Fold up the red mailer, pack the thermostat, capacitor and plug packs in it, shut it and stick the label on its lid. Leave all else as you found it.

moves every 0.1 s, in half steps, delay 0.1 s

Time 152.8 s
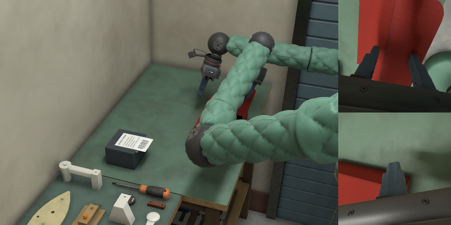C533 R528754666470593478498522597000e666705640 L563733633474596509591527468051e525702515

R492526422489486469500
R498522431490488472500
R510512449493492481500 L498504499502502501500
R520504470 L494516498501504503497
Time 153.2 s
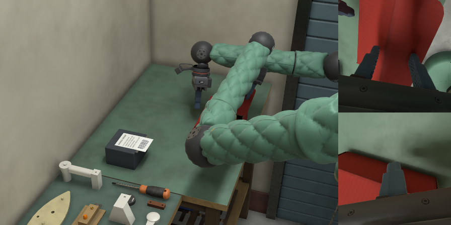C533 R526760651495595469495531595000e653706638 L563733633474596509591527468051e526702515

R521498487 L491524499501502506500
R512498493500500500500 L487528501
L483528503504500505500
L476528503503500507500
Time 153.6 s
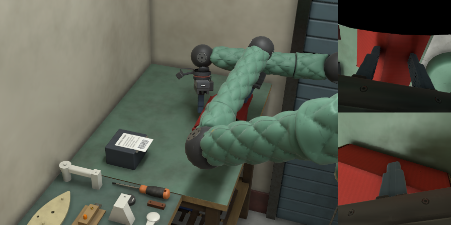C533 R529760647498595468494532595000e654707638 L562737634472596510590529467048e525702514

L476528503503500509500
L479524503504500512500
L490522501508500517500
L499524497511500524500
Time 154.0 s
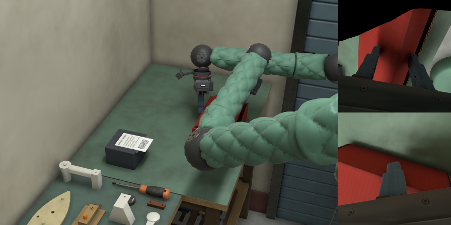C533 R529760647498595468494532595000e654707638 L558743635467594512588535468048e525703513

L506526494510500528500
L509526494510502528496
L510520492504502512500
L516512491494500487500
